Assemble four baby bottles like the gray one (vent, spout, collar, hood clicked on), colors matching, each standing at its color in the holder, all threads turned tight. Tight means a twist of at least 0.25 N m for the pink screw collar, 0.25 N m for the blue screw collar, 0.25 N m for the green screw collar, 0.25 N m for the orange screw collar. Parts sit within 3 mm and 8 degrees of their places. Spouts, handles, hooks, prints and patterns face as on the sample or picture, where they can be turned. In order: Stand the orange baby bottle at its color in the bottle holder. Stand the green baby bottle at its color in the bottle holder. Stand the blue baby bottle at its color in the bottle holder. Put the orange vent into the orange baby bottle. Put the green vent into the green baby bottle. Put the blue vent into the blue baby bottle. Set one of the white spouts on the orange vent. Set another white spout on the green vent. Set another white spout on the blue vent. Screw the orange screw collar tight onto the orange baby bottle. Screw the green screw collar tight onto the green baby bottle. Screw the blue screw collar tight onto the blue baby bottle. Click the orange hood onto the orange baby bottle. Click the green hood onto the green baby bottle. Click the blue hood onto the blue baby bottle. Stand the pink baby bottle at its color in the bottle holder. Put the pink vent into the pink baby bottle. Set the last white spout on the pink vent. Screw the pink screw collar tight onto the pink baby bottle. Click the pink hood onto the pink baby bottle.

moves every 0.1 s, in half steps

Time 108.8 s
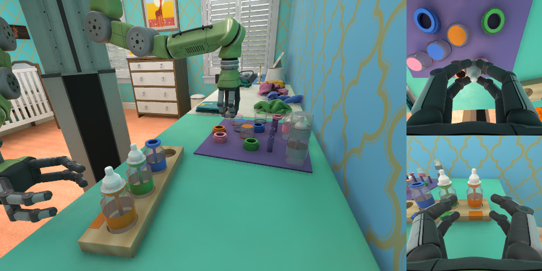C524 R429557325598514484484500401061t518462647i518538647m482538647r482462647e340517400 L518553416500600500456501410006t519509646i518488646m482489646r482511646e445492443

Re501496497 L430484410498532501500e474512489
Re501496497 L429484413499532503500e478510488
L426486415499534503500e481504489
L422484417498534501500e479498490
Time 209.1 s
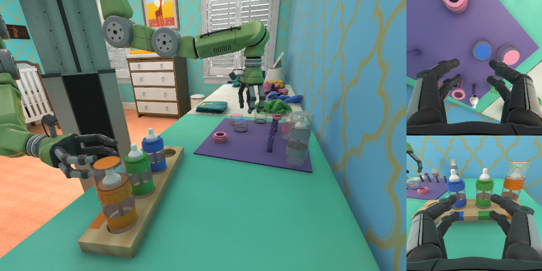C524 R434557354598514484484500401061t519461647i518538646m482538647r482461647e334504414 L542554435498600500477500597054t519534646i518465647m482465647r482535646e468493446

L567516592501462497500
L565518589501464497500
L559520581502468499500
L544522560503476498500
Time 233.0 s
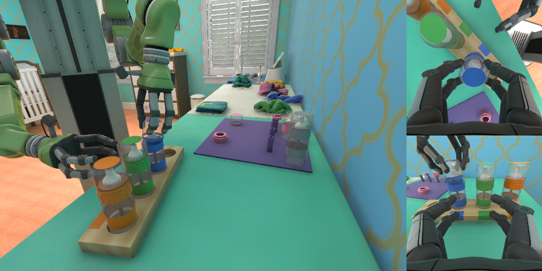C524 R434557354598514485485500401061t519461647i518538646m482538647r482461647e334504414 L464543365483598488442501582033t519523646i518475646m482474646r482525645e435499437

L491500497i501545474m501545476r501457476
L491500497i501545474m501545476r501457476
L493502497505500492500i501545474m501545476r501457476
L493504497511500484500i501545474m501545476r501457476
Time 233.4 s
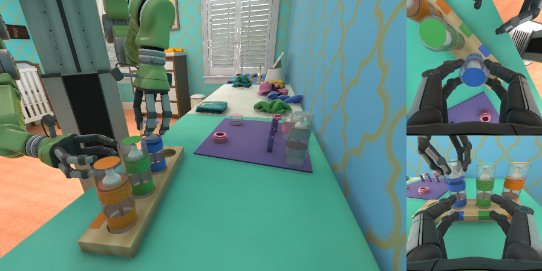C524 R434557354598514485485500401061t519461647i518538646m482538647r482461647e334504414 L463544364487599490442501582033t519523646i518475646m482474646r482525645e434499436

L493508497516500477500i501545474m501545476r501457476
L493508497518500476500i501545474m501545476r501457476
L496504500511500484500i501545475m501545477r501457477
Li501545475m501545477r501457477
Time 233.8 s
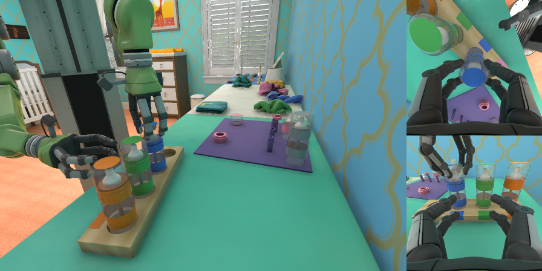C524 R434557354598514485485500401061t519461647i518538646m482538647r482461647e334504414 L462545364501600500443501582033t519523646i518475646m482474646r482525645e433499434

Li501545475m501545477r501457477
Li501545475m501545476r501457477
L498502501i501545475m501546476r501457477
L498508501i501545475m501546476r501457477
L498516501i501545474m501545476r501457476
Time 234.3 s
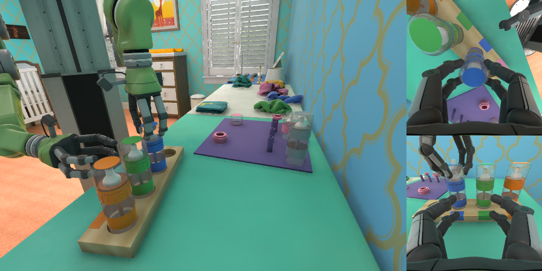C524 R434557354598514485485500401061t519461647i518538646m482538647r482461647e334504414 L462545364501600499443501582033t519523646i518475646m482474646r482525645e433499434

L499524503i501545475m501545477r501457477
L499532503i501545475m501545477r501457477
L501538502t499468484i500544476m500546475
L501544502
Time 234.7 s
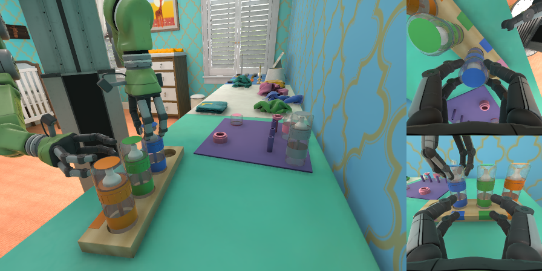C524 R433557355598513485485500401061t519461647i518538646m482538647r482461647e334504414 L462545364501600498443502582032t519523646i518475646m482474646r482525645e433500434

L501544502
hold
hold
L499528503e499514503
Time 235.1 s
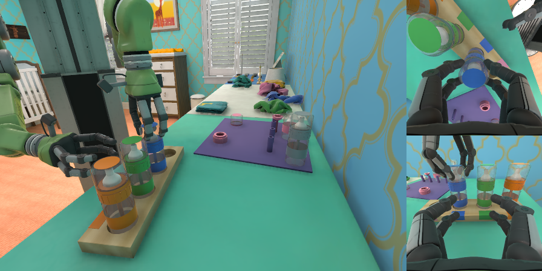C524 R433557355598513485485500401061t519461647i518538646m482538647r482461647e334505414 L462546364501600498443502582032t520523645i518475645m482475645r482525644e433500434

L499512503e498508501
L500498500
L498486501
L498484501
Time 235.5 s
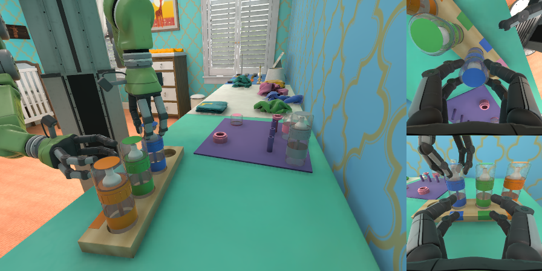C524 R434557354598514485485500401061t519461647i518538646m482538647r482461647e334505414 L462544363500600500443501582032t520523645i518475645m482475646r482525645e433499433

L498488504
hold
hold
hold
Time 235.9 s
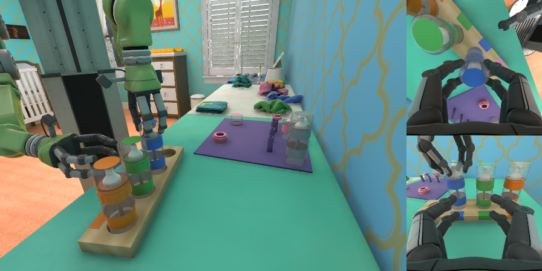C524 R434557354598514485485500401061t519461647i518538646m482538647r482461647e334504414 L462543364500600499443501582032t520523645i518475645m482475646r482525645e433499434

hold
hold
hold
L499498503
hold
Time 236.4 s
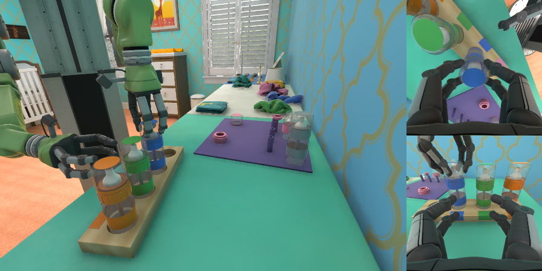C524 R434557354598514485485500401061t519461647i518538646m482538647r482461647e334504414 L462543364500600499443501582032t520523645i518475645m482475646r482525645e433499434

L499500503
hold
hold
hold
L498504501
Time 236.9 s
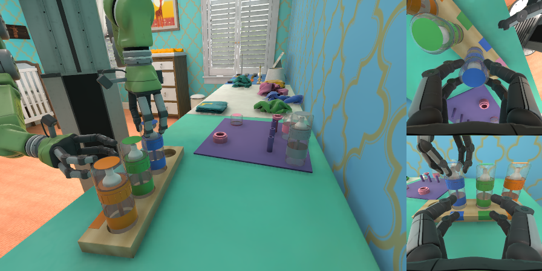C524 R434557354598514485485500401061t519461647i518538646m482538647r482461647e334504414 L462544364500600499443501582032t520523645i518475645m482475646r482525645e433499434

L498508501t499475490i500535484m500536484r500466485
Lt500491498i500513497m500513497r500487497
L499502503t500501500i500500501m500500501r500500501
Lt500501500i500499500m500499500r500501500
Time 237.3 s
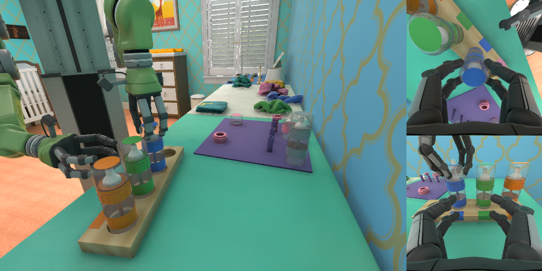C524 R434557354598514485485500401061t519461647i518538646m482538647r482461647e334504414 L462545364500600499443501582036t520525646i518473646m482473647r482527646e433500434

Lt500501499i500499499m500499499r500501499
Lt500501499i500499499m500499499r500501499
Lt499506500i500495500m500495500r500505500
Lt499509500i500493500m500493500r500508501
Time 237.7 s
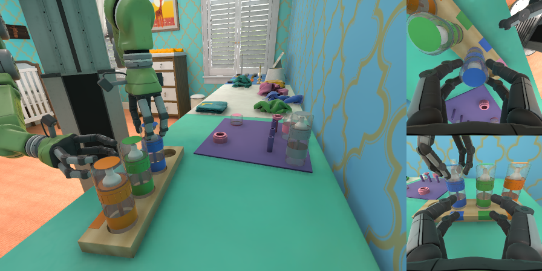C524 R434557354598514485485500401061t519461647i518538646m482538647r482461647e334504414 L462545364500600499443501582043t520529646i518470646m482470646r482530645e433500434

Lt498509501i500493501m500493500r500508501
Lt499504501i500496501m500497501r500503501
hold
hold
Lt500499500
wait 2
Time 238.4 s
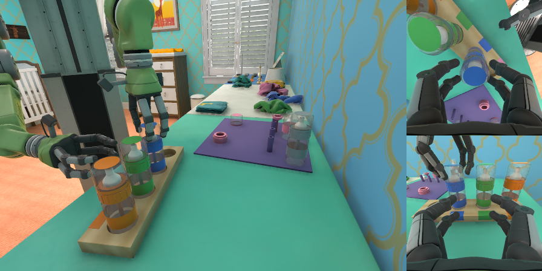C524 R434557354598514485485500401061t519461647i518538646m482538647r482461647e334504414 L462545364500600499443501582054t518535647i518465647m482466647r482535646e433500434

L498476501
L501452502
L515434509
L535434518
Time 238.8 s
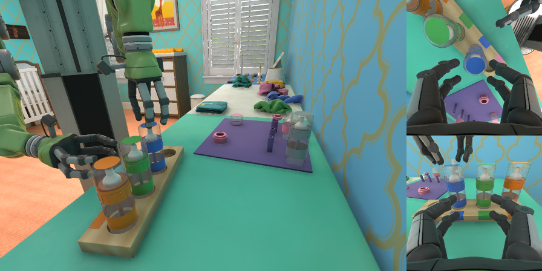C524 R434557354598514485485500401061t519461647i518538646m482538647r482461647e334504414 L464535365501600499443501582054t518535647i518465647m482466647r482535646e434495433

L562454529
L578480535
L569496534e519502497
Re498500501 L550500525e517508496
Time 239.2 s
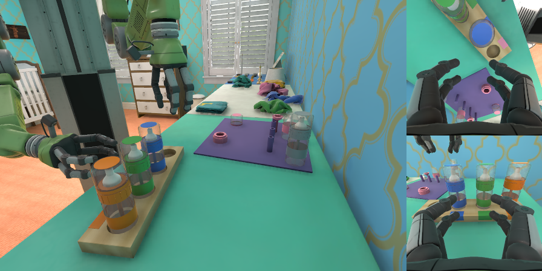C524 R434557354598514485485500401061t519461647i518538646m482538647r482461647e334505414 L478531371500600499443501582054t518535647i518465647m482466647r482535646e437492433

L526500514
hold
hold
hold
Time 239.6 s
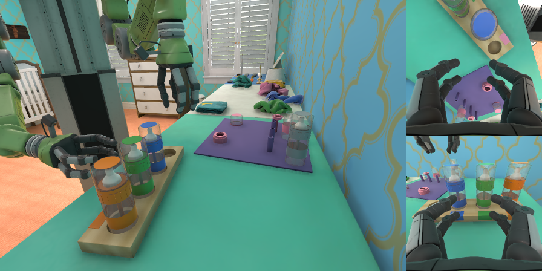C524 R434557354598514485485500401061t519461647i518538646m482538647r482461647e334504414 L480531372500600499443501582054t518535647i518465647m482466647r482535646e439493433

hold
hold
B497502497
B490507490
B479516479
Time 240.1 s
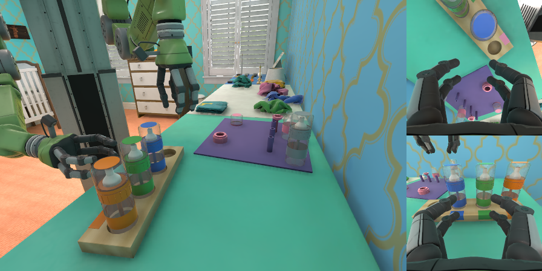C524 R433557354598514484484501401061t519461647i518538646m482538647r482461647e334504417 L480531372500600500443501582054t518535647i518465647m482466647r482535646e439493434

B468524468
B459531459
B453536452
B450540449
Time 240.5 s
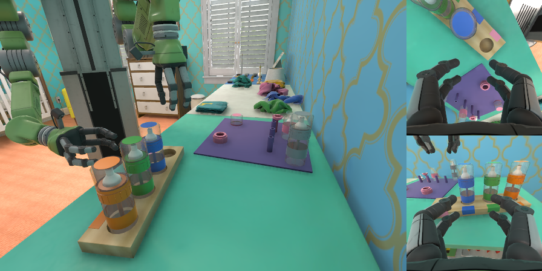C524 R427557368595513473473500404061t519461647i518538646m482538647r482461647e336504440 L476531381500600499453501588054t518535647i518465647m482466647r482535646e442493446

B450540448
B453538450
B458533455
B464528463
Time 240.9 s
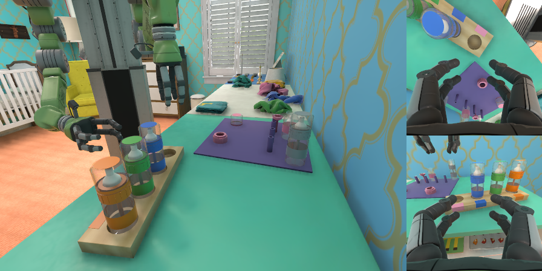C524 R423557386590514459459500409061t519461647i518538646m482538647r482461647e343505470 L473531391500600499466501594054t518535647i518465647m482466647r482535646e449493460

B473520473
B484512484
hold
hold
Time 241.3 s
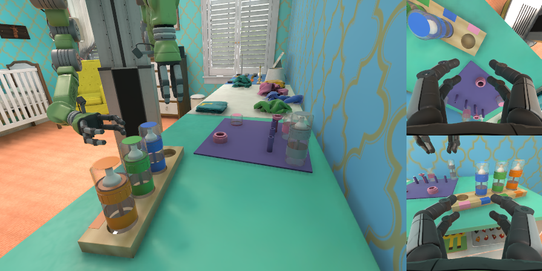C524 R422556393588513454454500411061t519461647i518538646m482538647r482461647e347505481 L473531396500600499471501596054t518535647i518465647m482466647r482535646e452493465

hold
hold
hold
L503496508500500500500
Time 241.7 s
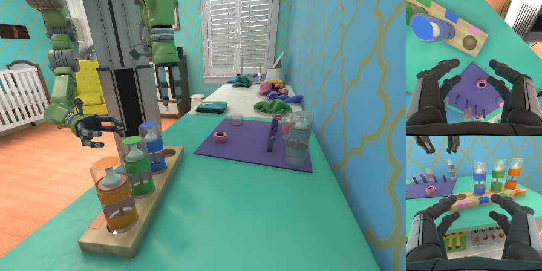C524 R422557391588514455454500411061t519461647i518538646m482538647r482461647e346504480 L472531394500600499471501596054t518535647i518465647m482466647r482535646e451493465

hold
hold
hold
hold
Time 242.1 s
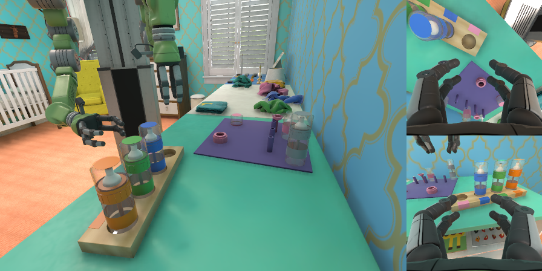C524 R422557392588514455454500411061t519461647i518538646m482538647r482461647e347505480 L472531394500600500471500596054t518535647i518465647m482466647r482535646e452493465

Re503490493 L523502506t500498500i500502500m500502500r500499500
L551506512t500495500i500505500m500506500r500495500e513494501
L579510518500498500500i500505500
L598514522500496500500t500495500i500505500m500505500r500495500
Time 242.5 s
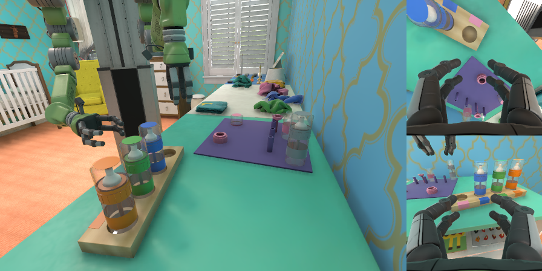C524 R422557392588513455454500411061t519461647i518538646m482538647r482461647e347503479 L479532396500600500471500596048t518532647i518468647m482468647r482532647e454492465

L609516525t500497499i500505499m500505498r500496499e533502493
Re499506503 L611514524499498498500t500486496i500521494m500521493r500480494e521496496
L611514524499498498500t500497499i500506498m500506498r500495499
L611514524t500487497i500518495m500518495r500482495
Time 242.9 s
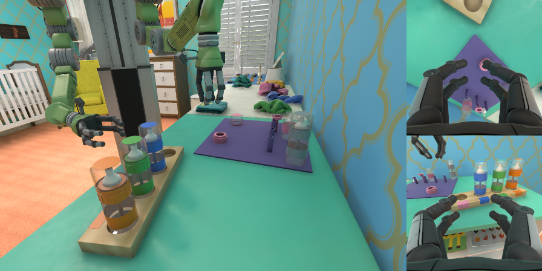C524 R422557392588514455454500411061t519461647i518538646m482538647r482461647e347504480 L504536401499600500469500595023t518521644i518482644m482483643r482519643e462491462

L612514523501498497500t500507502i500490503m500489503r500509503
L611516524501496497500t500506502
L611516524
L611514524499498498500
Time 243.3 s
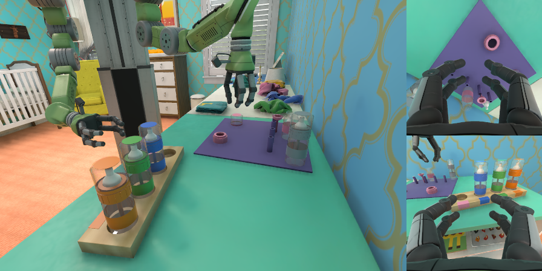C524 R422557392588514455454500411061t519461647i518538646m482538647r482461647e347503480 L528540405499600500467499594036t518527646i518474646m482475646r482526646e474491458

L611514524
L611514524498498497500
L611514524500496496500
L608512523
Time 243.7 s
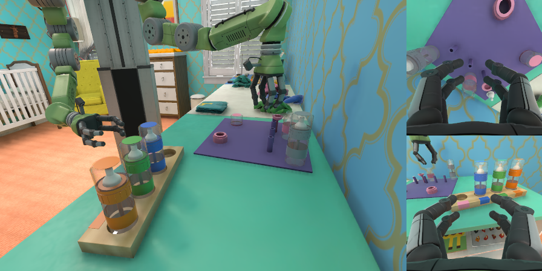C524 R422557392588514455454500411061t519461647i518538646m482538647r482461647e347503480 L551544410499600500466500594039t518527647i518473647m482473646r482527646e489488455

L605514522501498497500
L597514521499498498500
L576514515
L553510511
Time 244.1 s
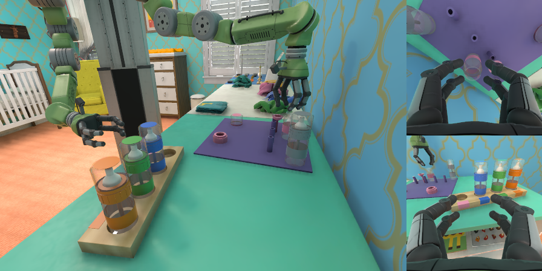C524 R422557392588514455454500411061t519461647i518538646m482538647r482461647e347503480 L571547414498600500464499593039t518527647i518473647m482473646r482527646e505480452

L525504505
hold
hold
L496498500
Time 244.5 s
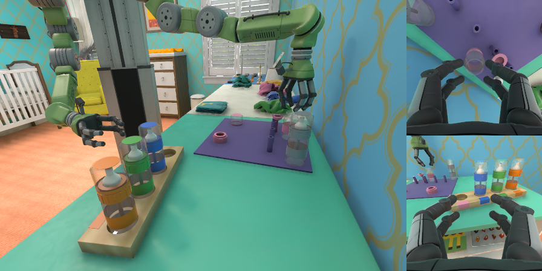C524 R422557392588514455454500411061t519461647i518538646m482538647r482461647e347503480 L575548415499600500464500593039t518527647i518473647m482473646r482527646e508478452

hold
hold
hold
hold
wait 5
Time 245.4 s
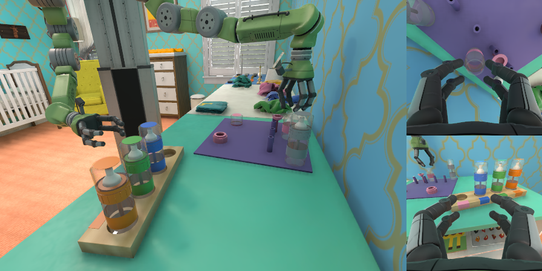C524 R422557392588514455454500411061t519461647i518538646m482538647r482461647e347503480 L575548415500600500464500593039t518527647i518473647m482473646r482527646e507478452

L498512504500498500500
L499528506t500497500i500503500m500502500r500498500
L498532504t500495500i500505500m500504500r500496500
L498524504499500498500
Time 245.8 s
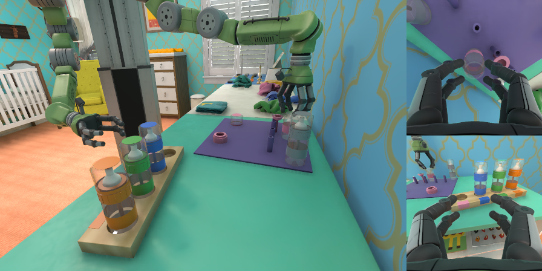C524 R422557392588514455454500411061t519461647i518538646m482538647r482461647e347503480 L575553415499600500464500593035t518525647i518474647m482474646r482526646e508479452

L498512501t500495500i500505500m500504500r500496500
Lt500495500i500505500m500504500r500496500
Lt500495500i500505500r500496500
L497498502t500495500i500505500m500504500r500496500
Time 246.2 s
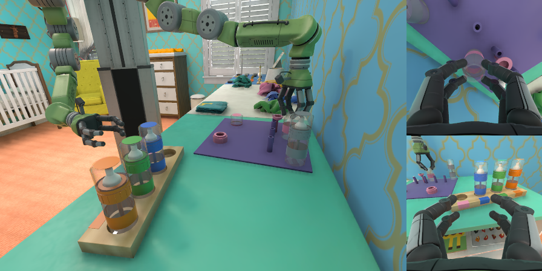C524 R422557392588514455454500411061t519461647i518538646m482538647r482461647e347503480 L575555415500600500464500593025t518520647i518479647m482478646r482522646e508480452

Lt500501500i500501500m500499500r500496500
Lt500497499i500505498m500504499r500496499
Lt500493497i500511496m500511497r500490497
Lt500489496i500515494m500515495r500487495
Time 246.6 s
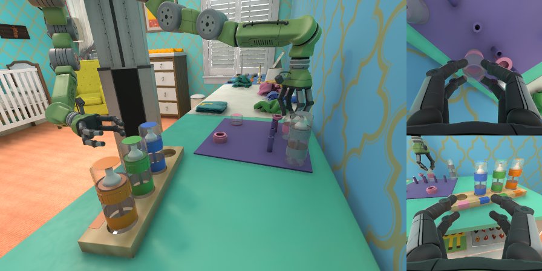C524 R422557392588514455454500411061t519461647i518538646m482538647r482461647e347503480 L575555415500600500464500593022t518518647i518481646m482479646r482520646e508480452

Lt500492497i500512496m500511496r500490496
Lm500510497
Re500498500 L497492502i500510497r500490497e500510500
L494472502e494508502
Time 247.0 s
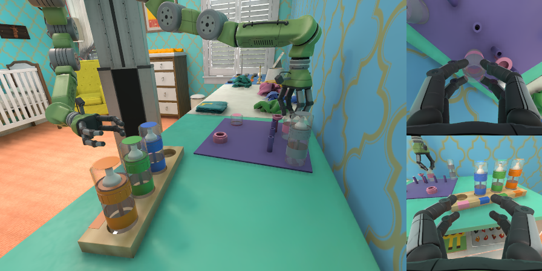C524 R422557392588514455454500411061t519461647i518538646m482538647r482461647e347503480 L575555415500600500464500593020t519517646i518482646m482480646r482519646e508481452

L491448501e491502501
L487418499
L476408496500498500500i500511496r500489496
L444432486500496500500t500491497i500513496m500512496r500487496
